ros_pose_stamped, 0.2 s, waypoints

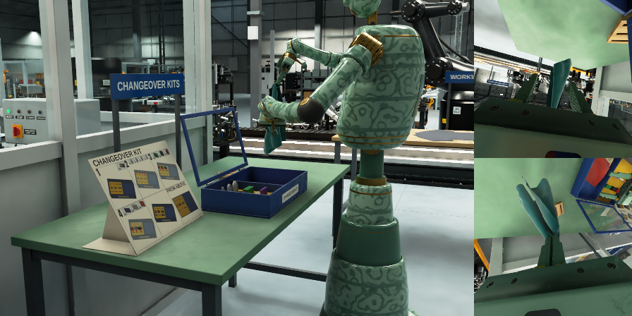R 479 -280 450, 31 40 -86, -39 88 27, 2. L 410 27 255, 6 -85 -53, 100 7 0, 60. Base. Camera -100 2101 504, 31 -93 -17, -95 -32 -1
right_pose: {position: {x: 0.4785, y: -0.2804, z: 0.4503}, orientation: {x: -0.171, y: 0.949, z: 0.177, w: 0.196}}
right_gripper: {position: 0.0020}
left_pose: {position: {x: 0.4100, y: 0.0274, z: 0.2549}, orientation: {x: 0.596, y: 0.639, z: -0.330, w: 0.355}}
left_gripper: {position: 0.0597}
base: {forward: 0.0000, left: 0.0000, turn_left: 0.000}

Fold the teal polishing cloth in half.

right_pose: {position: {x: 0.4808, y: -0.2830, z: 0.4507}, orientation: {x: -0.099, y: 0.960, z: 0.190, w: 0.182}}
right_gripper: {position: 0.0000}
left_pose: {position: {x: 0.4092, y: 0.0178, z: 0.2481}, orientation: {x: 0.584, y: 0.644, z: -0.333, w: 0.364}}
